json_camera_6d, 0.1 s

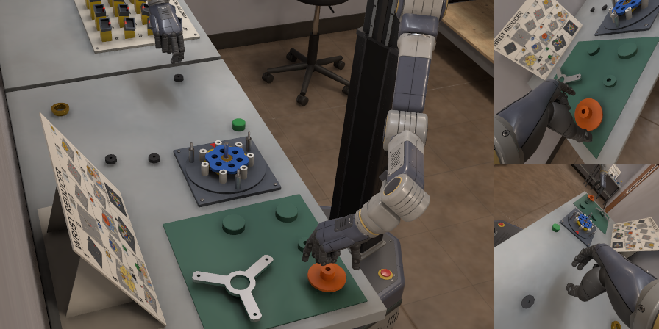R -203 -302 1945, -4 78 63, 42 58 -69, 37, tips 15 21 124, 24 73 125, 6 73 125, -10 41 66, -22 39 59. L 168 195 1453, -4 78 63, 98 14 -10, 61, tips 15 5 125, 15 -99 125, 6 -44 74, -10 -40 66, -22 -39 59. Base. Camera 1125, 4 -78 -63
{"right": {"position": [-0.203, -0.302, 1.945], "rotation": [0.906, -0.236, 0.351, 0.421, 0.584, -0.694], "gripper": 0.037, "thumb": [0.015, 0.021, 0.124], "index": [0.024, 0.073, 0.125], "middle": [0.006, 0.073, 0.125], "ring": [-0.010, 0.041, 0.066], "little": [-0.022, 0.039, 0.059]}, "left": {"position": [0.168, 0.195, 1.453], "rotation": [0.168, -0.616, 0.769, 0.985, 0.139, -0.104], "gripper": 0.061, "thumb": [0.015, 0.005, 0.125], "index": [0.015, -0.099, 0.125], "middle": [0.006, -0.044, 0.074], "ring": [-0.010, -0.040, 0.066], "little": [-0.022, -0.039, 0.059]}, "base": [0.000, 0.000, 0.000]}

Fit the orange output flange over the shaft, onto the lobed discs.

{"right": {"position": [-0.203, -0.302, 1.945], "rotation": [0.906, -0.237, 0.350, 0.421, 0.584, -0.694], "gripper": 0.037, "thumb": [0.015, 0.021, 0.124], "index": [0.024, 0.073, 0.125], "middle": [0.006, 0.072, 0.125], "ring": [-0.010, 0.041, 0.066], "little": [-0.021, 0.039, 0.059]}, "left": {"position": [0.168, 0.198, 1.456], "rotation": [0.168, -0.613, 0.772, 0.985, 0.135, -0.107], "gripper": 0.058, "thumb": [0.015, 0.001, 0.125], "index": [0.015, -0.094, 0.125], "middle": [0.006, -0.044, 0.073], "ring": [-0.010, -0.040, 0.066], "little": [-0.022, -0.039, 0.059]}, "base": [0.000, 0.000, 0.000]}
